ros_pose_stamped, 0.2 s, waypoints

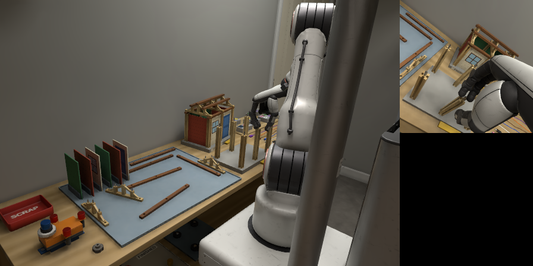R 417 -464 186, 1 1 -100, 100 2 1, 28, tips 21 42 176, 34 90 177, 8 91 178, -14 57 94, -30 55 85. Base. Camera -208 623 616, 63 -69 -36, -73 -68 4
pose: {position: {x: 0.4171, y: -0.4640, z: 0.1861}, orientation: {x: 0.699, y: 0.715, z: 0.006, w: 0.001}}
gripper: {position: 0.0275}
thumb: {thumb_x: 0.0212, thumb_y: 0.0417, thumb_z: 0.1763}
index: {index_x: 0.0339, index_y: 0.0901, index_z: 0.1774}
middle: {middle_x: 0.0084, middle_y: 0.0910, middle_z: 0.1777}
ring: {ring_x: -0.0140, ring_y: 0.0569, ring_z: 0.0937}
little: {little_x: -0.0302, little_y: 0.0553, little_z: 0.0845}
base: {forward: 0.0000, left: 0.0000, turn_left: 0.000}

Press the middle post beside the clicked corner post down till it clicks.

pose: {position: {x: 0.4147, y: -0.4631, z: 0.1719}, orientation: {x: 0.699, y: 0.715, z: 0.000, w: -0.001}}
gripper: {position: 0.0288}
thumb: {thumb_x: 0.0213, thumb_y: 0.0411, thumb_z: 0.1761}
index: {index_x: 0.0340, index_y: 0.0914, index_z: 0.1780}
middle: {middle_x: 0.0094, middle_y: 0.0914, middle_z: 0.1779}
ring: {ring_x: -0.0141, ring_y: 0.0570, ring_z: 0.0936}
little: {little_x: -0.0305, little_y: 0.0557, little_z: 0.0843}
base: {forward: -0.0001, left: -0.0001, turn_left: 0.000}
